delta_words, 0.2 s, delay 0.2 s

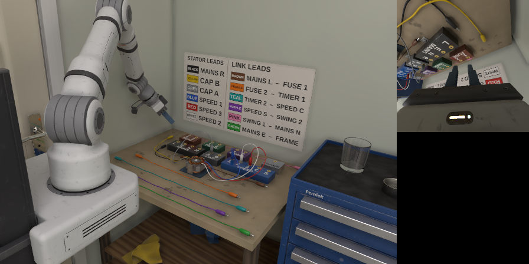R -110 476 1359, 58 77 26, -38 -3 92, 23. Base. Camera 602, 1 36 93, 100 -3 0

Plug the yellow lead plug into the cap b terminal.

R left 36 down 36 away 22 tipaway 2 ccw 16 tipright 6 B500500500
